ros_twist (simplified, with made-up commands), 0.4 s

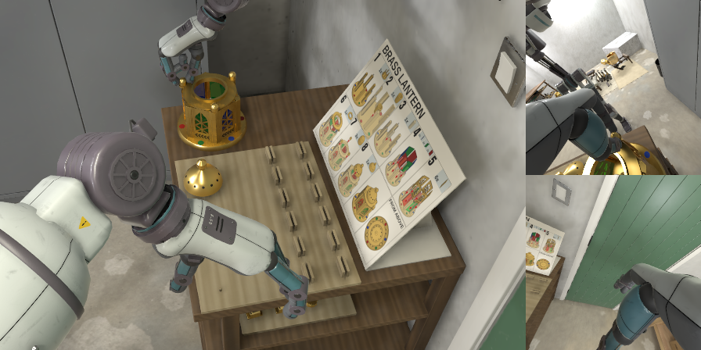R 492 -488 428, -1 -1 -100, 90 -44 0, 119, tips 21 -14 152, 30 130 154, 6 130 155. L 589 266 139, 0 -2 -100, 100 -1 0, 3, tips 22 -42 153, 24 -75 154, 9 -55 79. Base. Camera 382 -878 1109, 22 62 -75, 95 -32 2

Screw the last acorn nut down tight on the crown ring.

right_twist: {linear: {x: 0.000, y: 0.000, z: 0.000}, angular: {x: 0.00, y: 0.00, z: 0.00}}
right_gripper: {position: 0.119}
right_thumb: {thumb_x: 0.000, thumb_y: 0.000, thumb_z: 0.000}
right_index: {index_x: 0.000, index_y: 0.000, index_z: 0.000}
right_middle: {middle_x: 0.000, middle_y: 0.000, middle_z: 0.000}
left_twist: {linear: {x: 0.001, y: 0.001, z: 0.000}, angular: {x: -0.01, y: 0.00, z: -0.87}}
left_gripper: {position: 0.000}
left_thumb: {thumb_x: -0.003, thumb_y: 0.000, thumb_z: 0.000}
left_index: {index_x: 0.000, index_y: 0.000, index_z: 0.000}
left_middle: {middle_x: 0.000, middle_y: 0.000, middle_z: 0.000}
cmd_vel: {linear: {x: 0.000, y: 0.000}, angular: {z: 0.000}}
